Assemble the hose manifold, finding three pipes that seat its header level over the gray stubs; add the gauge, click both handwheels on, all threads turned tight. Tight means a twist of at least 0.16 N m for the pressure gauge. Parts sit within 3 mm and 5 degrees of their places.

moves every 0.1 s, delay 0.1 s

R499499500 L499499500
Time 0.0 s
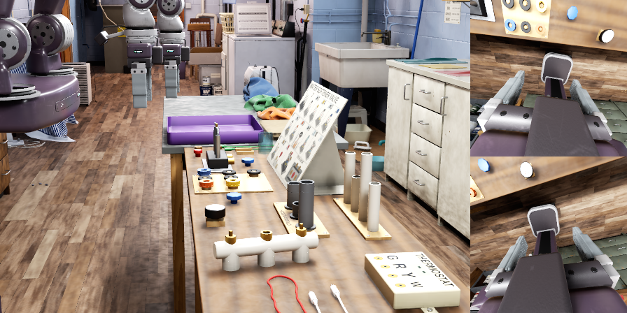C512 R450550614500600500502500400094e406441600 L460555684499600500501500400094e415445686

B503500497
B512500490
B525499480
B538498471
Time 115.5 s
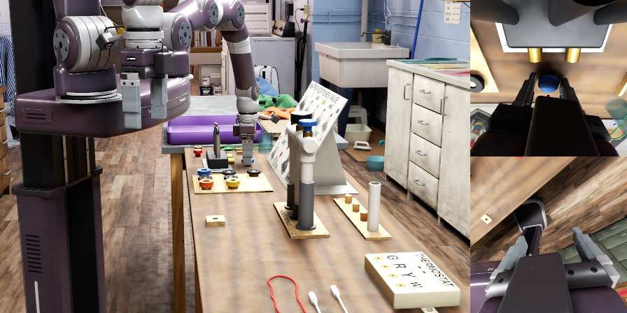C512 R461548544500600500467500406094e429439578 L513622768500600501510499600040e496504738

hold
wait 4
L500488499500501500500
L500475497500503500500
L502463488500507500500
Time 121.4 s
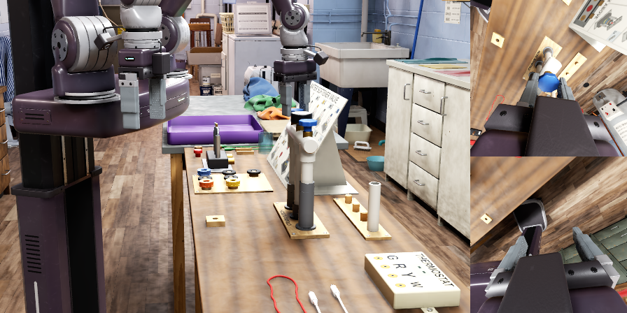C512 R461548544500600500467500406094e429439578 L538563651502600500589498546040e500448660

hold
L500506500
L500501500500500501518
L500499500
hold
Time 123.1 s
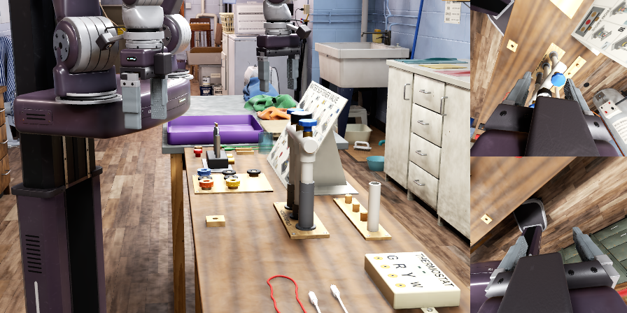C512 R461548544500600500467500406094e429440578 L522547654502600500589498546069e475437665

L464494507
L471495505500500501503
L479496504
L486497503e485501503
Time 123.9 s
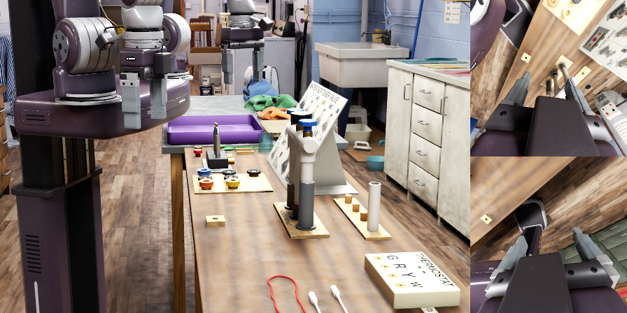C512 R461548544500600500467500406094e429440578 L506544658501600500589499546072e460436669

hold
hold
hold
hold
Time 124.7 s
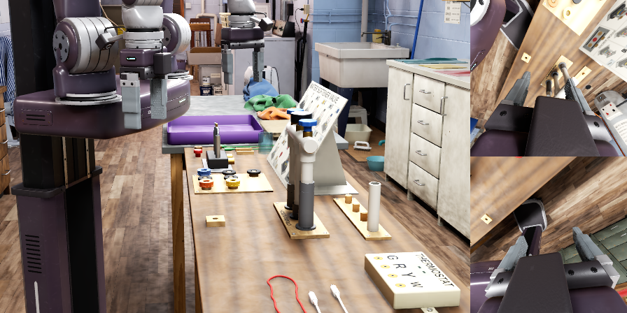C512 R461548544500600500467500406094e430439578 L506544658501600500589499546072e460436669

hold
hold
hold
hold
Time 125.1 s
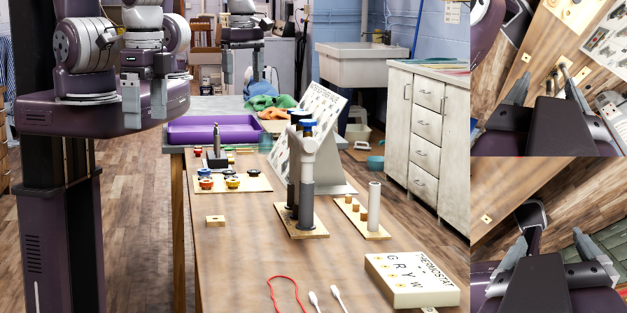C512 R461548544500600500467500406094e430439578 L506544658501600500589499546072e460436669

done
